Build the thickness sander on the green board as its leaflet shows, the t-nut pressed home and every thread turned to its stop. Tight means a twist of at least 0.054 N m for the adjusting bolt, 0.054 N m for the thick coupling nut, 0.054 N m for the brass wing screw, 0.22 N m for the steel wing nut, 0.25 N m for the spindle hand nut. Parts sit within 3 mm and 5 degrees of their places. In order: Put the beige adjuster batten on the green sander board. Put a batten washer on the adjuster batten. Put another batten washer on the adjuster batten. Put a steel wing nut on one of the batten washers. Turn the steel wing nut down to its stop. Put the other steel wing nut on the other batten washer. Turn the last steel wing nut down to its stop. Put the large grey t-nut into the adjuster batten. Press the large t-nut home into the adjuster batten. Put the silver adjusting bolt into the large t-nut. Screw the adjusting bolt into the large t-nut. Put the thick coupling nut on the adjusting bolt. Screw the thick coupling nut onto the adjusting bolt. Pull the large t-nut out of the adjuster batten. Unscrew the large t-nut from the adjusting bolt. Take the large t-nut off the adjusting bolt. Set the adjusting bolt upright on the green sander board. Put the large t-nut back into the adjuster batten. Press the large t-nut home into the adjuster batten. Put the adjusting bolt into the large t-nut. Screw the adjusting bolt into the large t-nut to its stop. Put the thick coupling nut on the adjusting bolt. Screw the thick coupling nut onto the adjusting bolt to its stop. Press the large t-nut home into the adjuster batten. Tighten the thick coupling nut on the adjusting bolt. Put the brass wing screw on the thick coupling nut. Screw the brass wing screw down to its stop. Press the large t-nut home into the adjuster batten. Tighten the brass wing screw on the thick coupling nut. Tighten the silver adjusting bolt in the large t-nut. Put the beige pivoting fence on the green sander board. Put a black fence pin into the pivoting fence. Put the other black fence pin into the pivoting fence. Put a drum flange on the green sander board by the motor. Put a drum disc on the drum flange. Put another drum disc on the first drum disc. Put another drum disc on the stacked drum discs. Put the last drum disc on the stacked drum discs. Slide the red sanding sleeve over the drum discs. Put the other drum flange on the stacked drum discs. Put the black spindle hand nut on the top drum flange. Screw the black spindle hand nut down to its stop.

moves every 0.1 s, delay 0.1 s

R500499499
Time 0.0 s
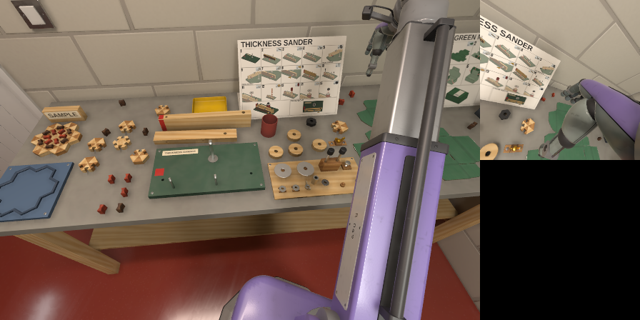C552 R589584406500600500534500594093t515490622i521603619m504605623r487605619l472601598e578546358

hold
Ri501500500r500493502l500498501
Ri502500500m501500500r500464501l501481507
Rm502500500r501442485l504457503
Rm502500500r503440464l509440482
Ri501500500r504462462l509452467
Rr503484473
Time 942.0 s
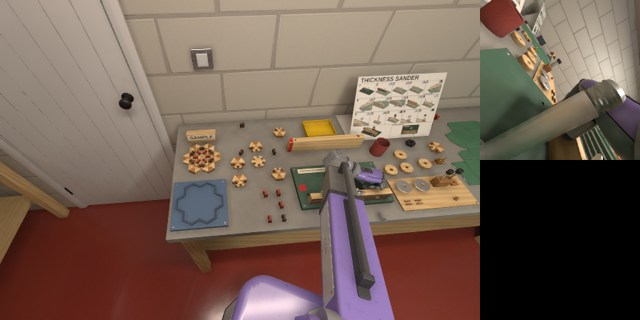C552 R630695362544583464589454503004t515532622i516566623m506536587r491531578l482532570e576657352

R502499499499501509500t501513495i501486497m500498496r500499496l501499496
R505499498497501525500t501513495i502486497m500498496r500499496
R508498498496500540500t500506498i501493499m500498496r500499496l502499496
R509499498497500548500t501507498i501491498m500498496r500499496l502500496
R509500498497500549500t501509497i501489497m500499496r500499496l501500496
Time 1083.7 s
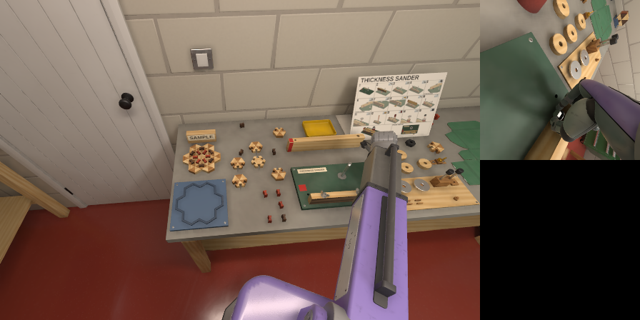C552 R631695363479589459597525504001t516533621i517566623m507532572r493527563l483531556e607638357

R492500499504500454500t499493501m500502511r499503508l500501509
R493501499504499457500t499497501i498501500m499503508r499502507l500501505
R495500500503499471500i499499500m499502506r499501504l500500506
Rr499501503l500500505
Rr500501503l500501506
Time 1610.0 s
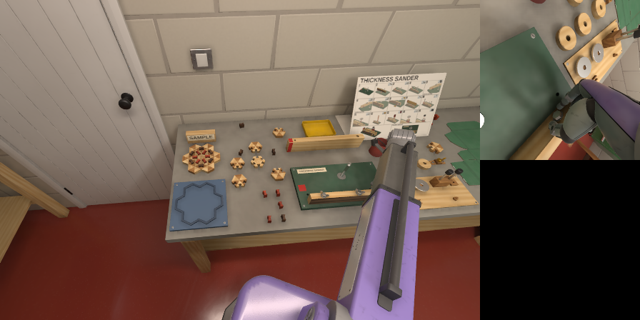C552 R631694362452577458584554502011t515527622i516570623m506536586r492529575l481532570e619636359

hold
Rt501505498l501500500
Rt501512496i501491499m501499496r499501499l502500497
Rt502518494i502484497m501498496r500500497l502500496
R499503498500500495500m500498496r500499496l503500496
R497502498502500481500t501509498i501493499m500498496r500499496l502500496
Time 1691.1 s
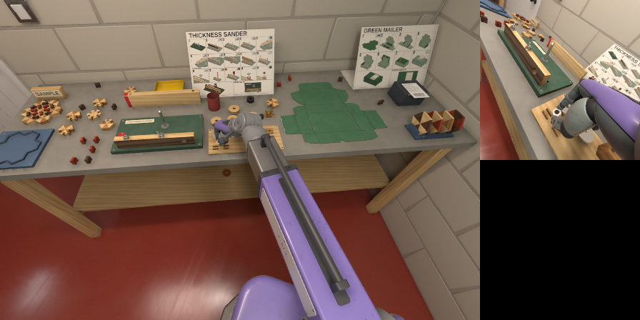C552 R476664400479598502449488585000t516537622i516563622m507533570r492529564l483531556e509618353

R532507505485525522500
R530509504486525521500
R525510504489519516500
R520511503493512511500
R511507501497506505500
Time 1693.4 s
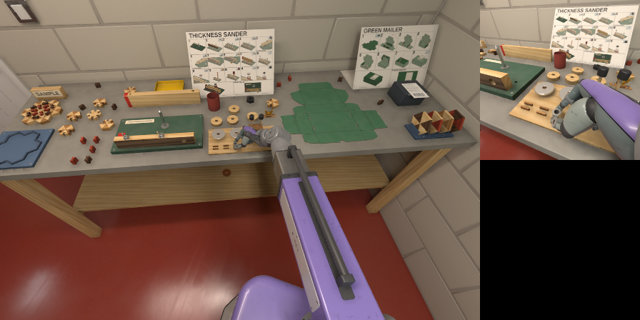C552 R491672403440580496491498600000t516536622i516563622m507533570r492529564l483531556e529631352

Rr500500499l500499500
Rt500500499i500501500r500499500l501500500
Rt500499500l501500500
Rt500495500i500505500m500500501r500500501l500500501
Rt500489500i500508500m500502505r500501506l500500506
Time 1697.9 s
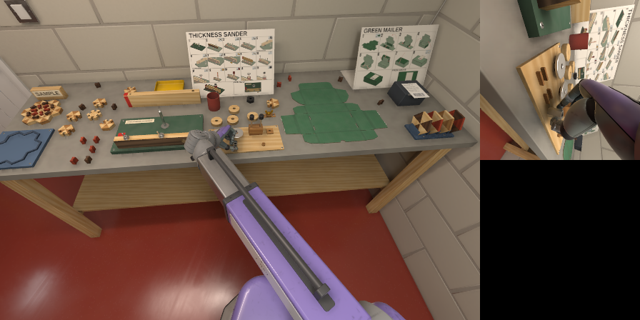C552 R489673403571571505493500600002t516534622i516567623m507536587r491532578l482532570e472632351

Ri500496500
Rt500502499i500497500
Rt501509496i501491498m500499498r500499497l501500498
Rt502516493i502484496m500498496r500499496l501499496
Rt503517492i503482495m500498496r500499496l502499496
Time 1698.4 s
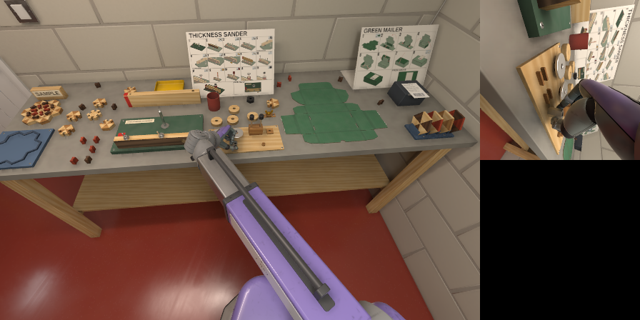C552 R489673403571571505493500600000t515536622i515565623m507536586r491531578l482532570e472632351

Rt502516493m500498496r500499496l502499496
Rm500498496r500499496l502500496
Rm500498496r500499496l501499496
Rm500499496r500499496l501499496
R501498499m500499496r500499496l501500497
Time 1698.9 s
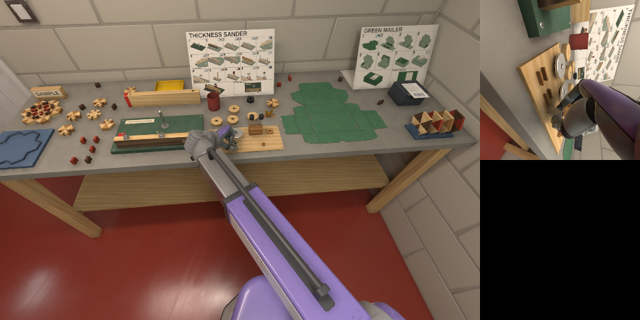C552 R489673403571571505493500600000t516537621i516564622m507533580r492530572l483530562e472632351

R501496499m500499496r500499496
R501493499m500499496r500499496l500500498
R501491500
R500489500500500501500m500500497r500500496l500501498
R500486500499500508500
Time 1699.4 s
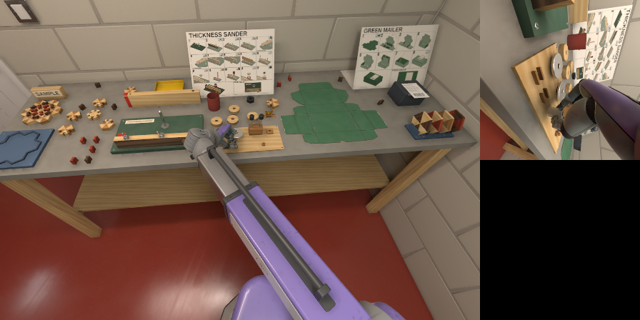C552 R489671403571571505492500600000t516537621i516564622m507532574r492528567l483530558e472630351

R499484500499500517500m500500497r500500497
R500486500498500527500
R500491500497500534500
R500495500497500538500m500501498r500501498
R499498501497500539500
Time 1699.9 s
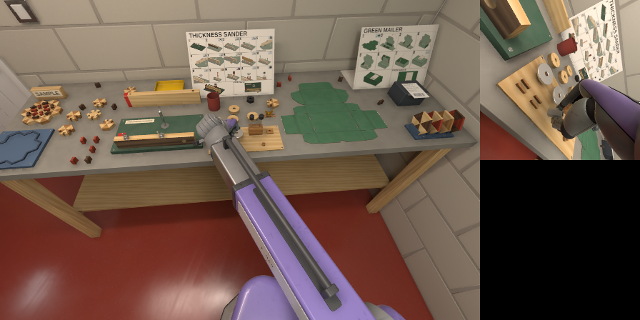C552 R487666403538592502492501600000t516537621i516564622m507532571r492528565l483531557e483619352

R499500501497500539500
R499502501497500540500
R500503501496500540500
R500504501496500540500
R500506501497500539500
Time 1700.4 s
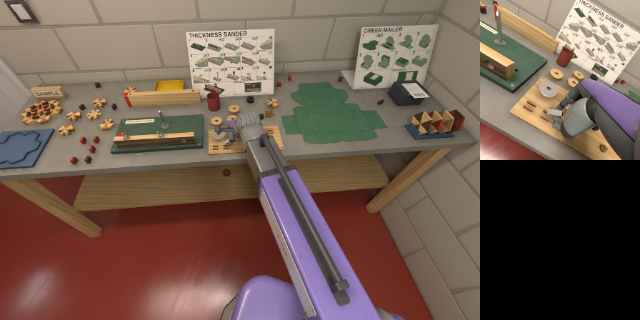C552 R484667403472596496492501600000t515537621i516564622m507533570r492529564l483531556e508618353

R500508501497501536500
R500510501498501528500
R500511500499500520500
R501508499500500510500
R501503499
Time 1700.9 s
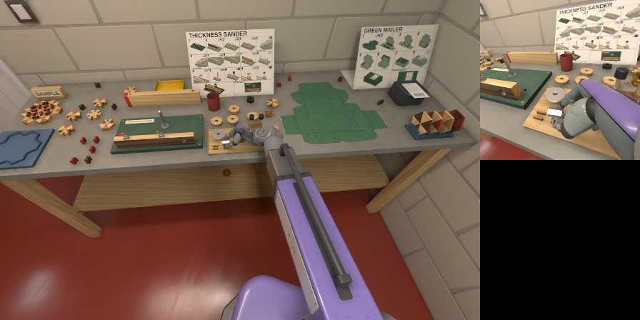C552 R482671404431572494491500600000t515537621i516564622m507533570r492529564l483531556e524632355

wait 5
R500499498
hold
hold
hold
R501503499500501502500t503516494
R501507499500502503500
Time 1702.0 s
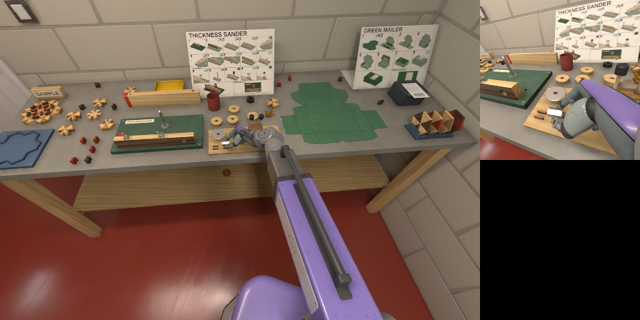C552 R481671404430572494492500600000t515537621i516564622m507533570r492529564l483531556e525634354

R501508499
R501506499500501502500
R501503499
hold
hold
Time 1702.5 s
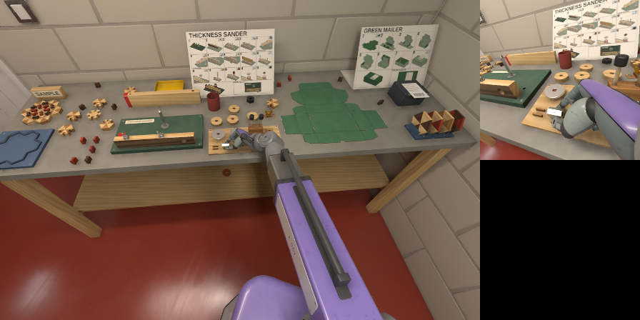C552 R481675404428569495494500600000t516537622i516564622m507533570r492529564l483531556e526638354

Rt501512495i501487497
Rt500504498i500496499r500500499
Rt500499500i501500500r500500501
Ri501500500r499500500
Rt500499500i501500500r500500499
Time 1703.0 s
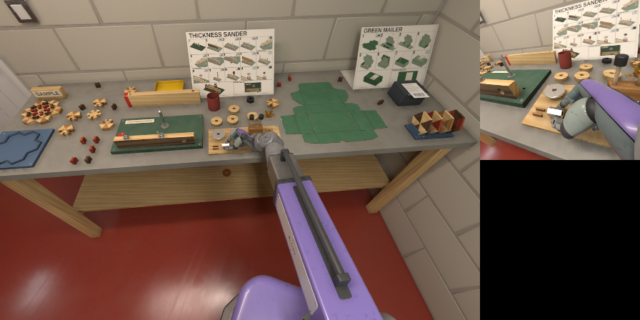C552 R481675404428569495494500600000t516536621i516565623m507533570r493529564l483531557e526638354

Rt500499500i500501500r500500499
Rt500497500i500502500
Rt500492500i499507500m500500504r500500503l500500503
Rt499490500i499507500m500501505r499501506l499500505
Rm500502511l499501510
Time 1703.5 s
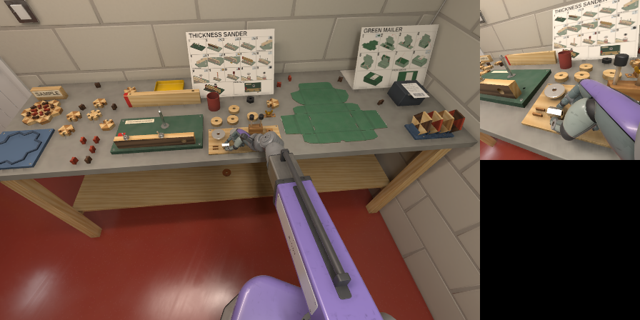C552 R481675403428569495494500600003t516532622i516568623m507533570r493529565l483531557e526638354

Rm500501506l500500505
Ri500499500m500500508r500501503l500501503
Rm500501506r500501503l501500505
Ri500498500
Rr499501503l500500504
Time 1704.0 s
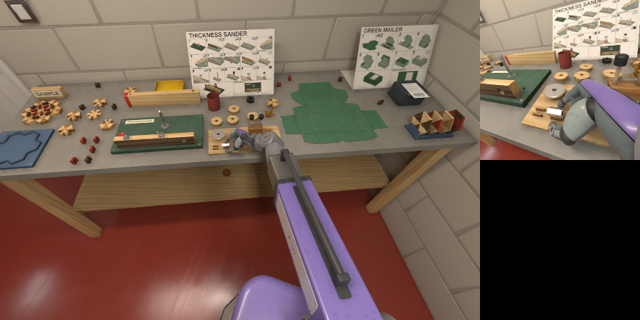C552 R481675403428569495494500600013t515525622i516573623m507534583r492531573l482531566e526638354

Rm499501502r499500502
Rm499501502r500500502l500501502
Rm500501502r500500502
R498497499501500492500m500501501
R495494499502500476500
R491492498503499462500
R490492498504499452500
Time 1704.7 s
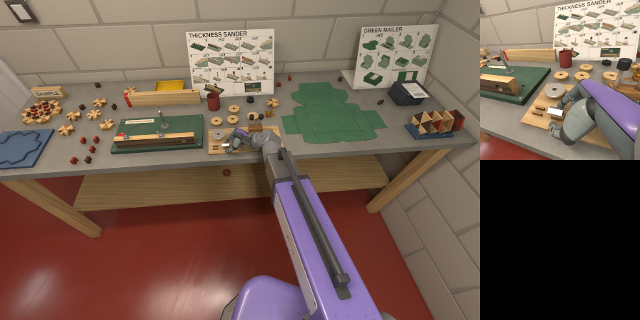C552 R481675403437578496494500600014t515525622i516572623m506536587r491531578l482532570e521634353

R488494499505500448500
R488496500505500446500
R488498500505500446500
R488499500505500446500
R488500499505500448500
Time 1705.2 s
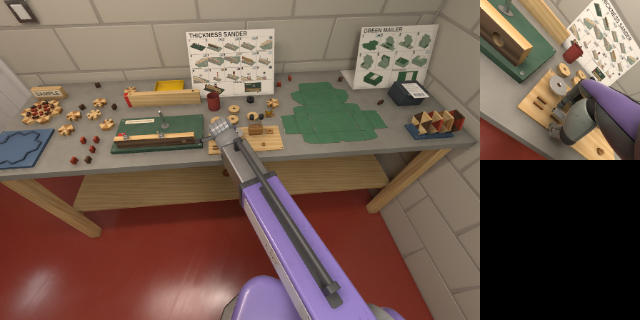C552 R479674403519598502492500600014t515525622i516572623m506536587r491531578l482532570e486623353

R489502499504499453500
R492502499503500465500
R496502499501500481500
hold
hold
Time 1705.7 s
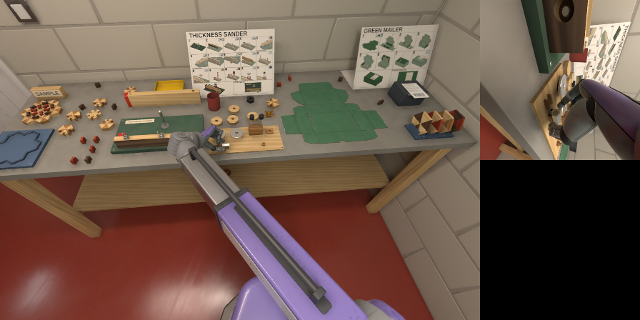C552 R476673403575566507492499600014t515525622i516572623m506536587r491531578l482532570e459635353

hold
R500499499
hold
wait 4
R502500500
hold
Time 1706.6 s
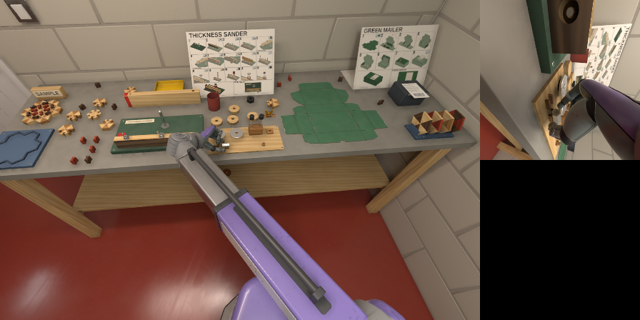C552 R476674403576565506492500600014t515525622i516572623m506536587r491531578l482532570e458635353

hold
hold
R501499500500500499500
R502500501500499498500
hold
R501500500
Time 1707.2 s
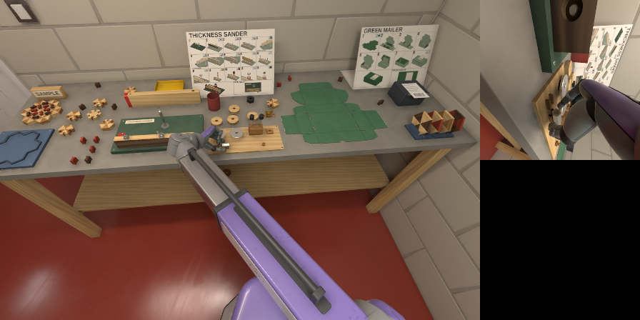C552 R477674404577563507491500600014t515525622i516572623m506536587r491531578l482532570e458635353

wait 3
Rt500502500
Rt500504500i500498500
hold
Rt499503500
Rt499503500i499498500
Rt500503500
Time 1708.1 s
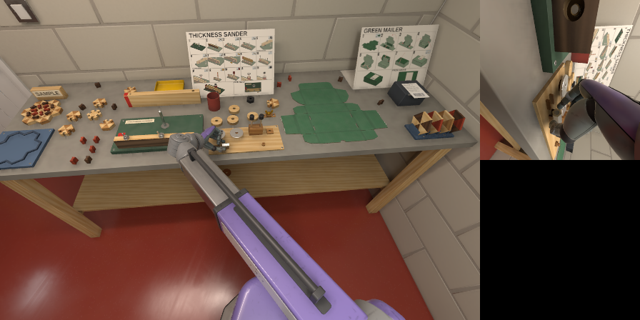C552 R477674404577563507491500600009t515528622i516570623m506536587r491531578l482532570e458636353

Rt500503500i499498500
Rt500503500i500497500
Rt500503501i500496500
Rt500503500i501496499
Rt500504500i501495499
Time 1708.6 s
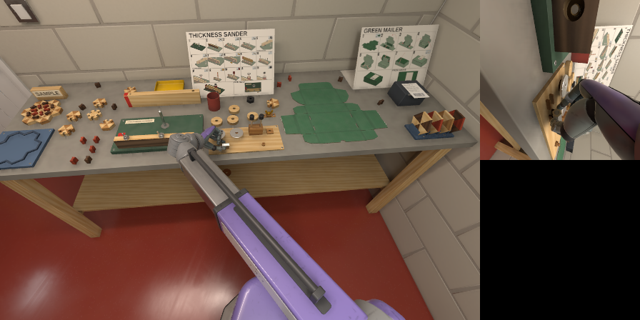C552 R477674404577563507491500600003t515533622i515566623m506536587r491531578l482532570e458636353

Rt500499500i500498500
Rt500500499i499506501
Rt501507497i500499500m500500499r500500498l501500500
Rt502516495i502489498m500498496r500499496l501500497
Rt502519493i503482496m500498496r500499496l502499496
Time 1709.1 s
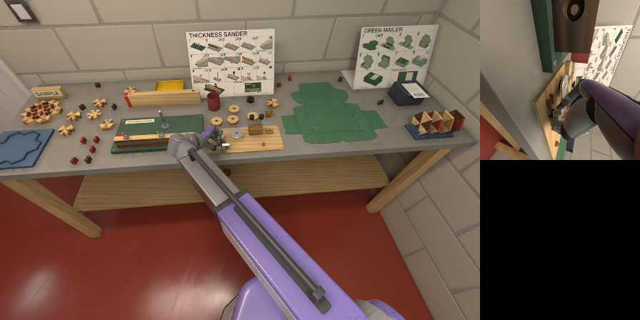C552 R477674404577563507491500600002t515534621i515566623m506536587r491531578l482532570e458636353

Rm500498496r500499496
Rt502518493i502483495m500498496r500499496l502500496
Rm500498496r500499496l502500496
Rm501499496r500499496l501500496
Rm501499496r500499496l501499496
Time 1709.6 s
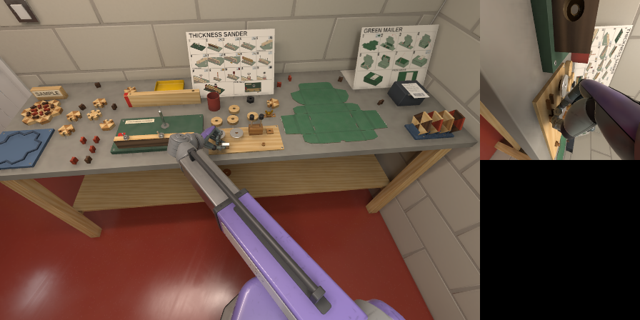C552 R477674404577563507491500600000t515537621i516563622m506533580r492530572l483531564e458636353

Rm500499496r500499496l500500496
Rm500499496r500499496
Rm500499496r500499496
R501496500
R501493500t503518493m500500497r500500497l500500499
R501489499
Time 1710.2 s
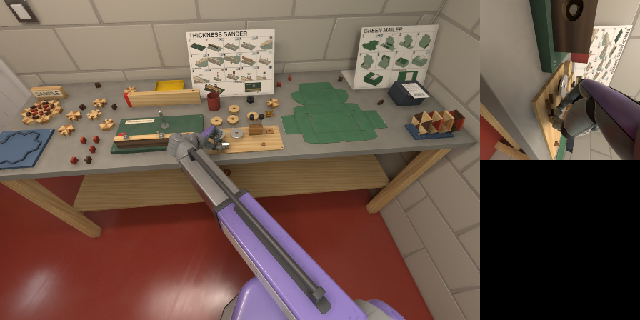C552 R477673404577563507491500600000t515537621i516564622m507531573r492528566l483531558e458636353

R500486498499499500500
R492482497497493497500m500501498r500501497
R484480495495485494500
R474484491492474490500
R469489488489467487500
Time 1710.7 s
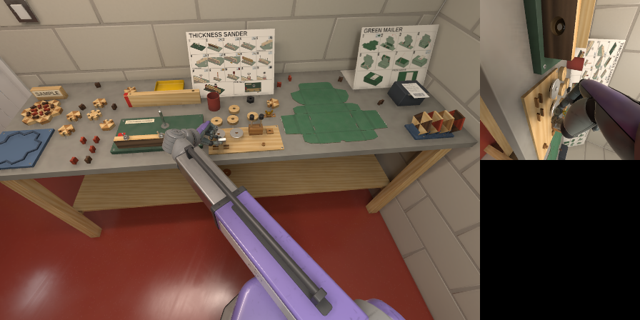C552 R472666403579560515477506597000t515538621i515564622m507533570r492529564l483531557e457629350

R466492487488463486500
R465493488487462486500
R464494488487462486500
R465494488487462486500
R466495489487462486500
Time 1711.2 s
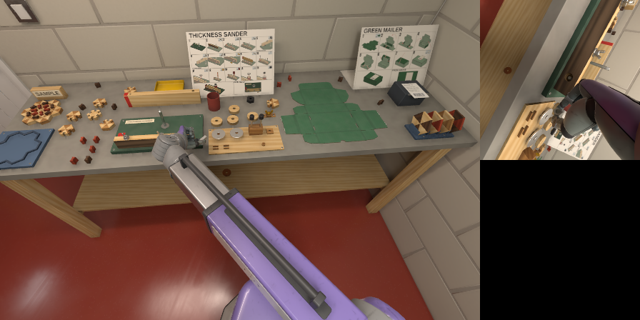C552 R454662399571548552430537561000t515538621i515564622m507533570r492529564l483531557e456624339

R467495490487462486500
R469498492487463486500
R472500494488465488500
R479505498491474491500
R486508502495485495500
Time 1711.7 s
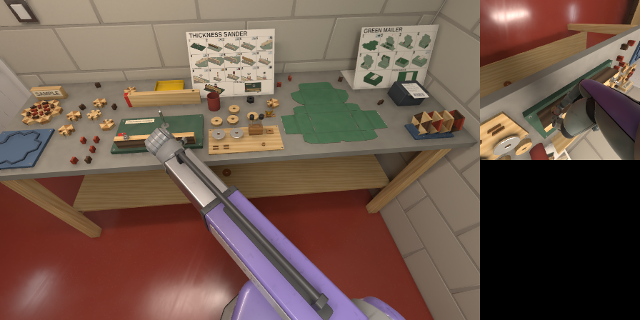C552 R437661395540548578422562502000t515538621i515564622m507533570r492529564l483531557e454618339

R493507503
R498502501499498500500
hold
R501499499
hold
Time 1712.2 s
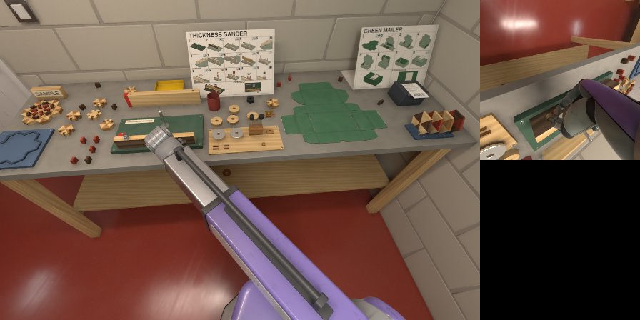C552 R434664396535549580424565494000t515538621i515564622m507533570r492529564l483531557e453618341

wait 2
R504505501501499501500
R506510503
R508513504502498500500
R507511503502498500500
R505507503
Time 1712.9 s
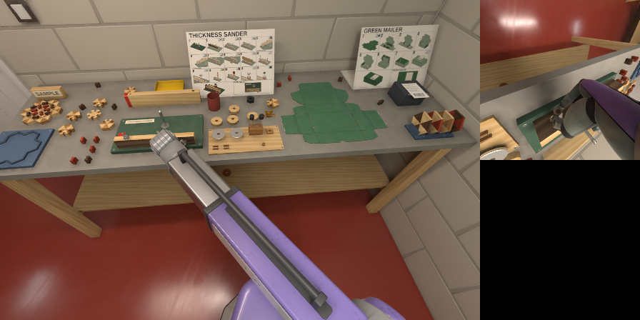C552 R436668398533548581424564493000t515538621i515564622m507533570r492529564l483531557e455622342

R502501503
R501499502
hold
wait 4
Rt502518493
hold
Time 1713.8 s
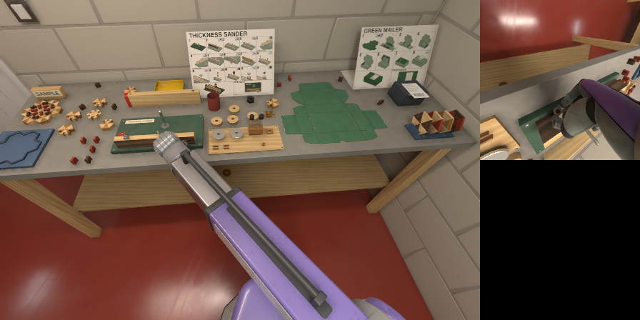C552 R437669399533547582424564493000t515538621i515564622m507533570r492529564l483531557e456624342

hold
R501499501500499500500
R501499502
R500499503
R500499503
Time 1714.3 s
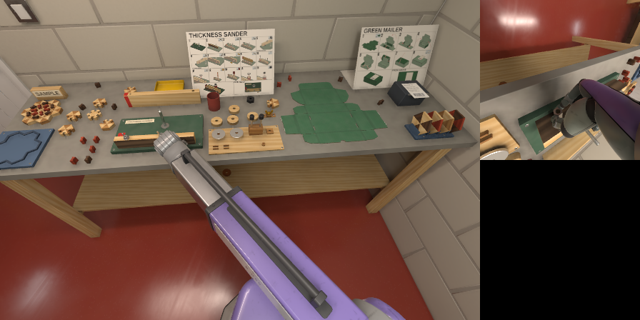C552 R437669399532547582424564493000t515538622i515564622m507533570r492529564l483531557e457624343

hold
R501499502
hold
R500499502
hold
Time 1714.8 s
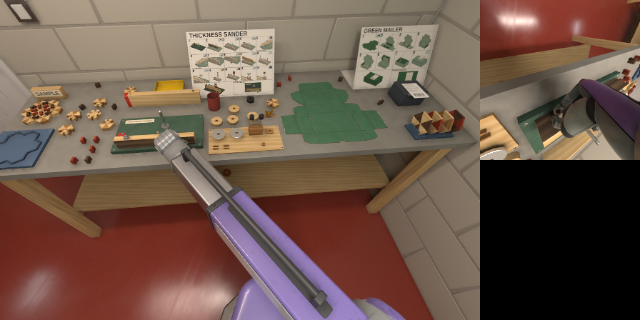C552 R437669401532547582424564493000t515538622i515564622m507533570r492529564l483531557e456624344

R501499500
hold
hold
hold
R501499500t501516493i502485497
R501499501t501515494i502487497
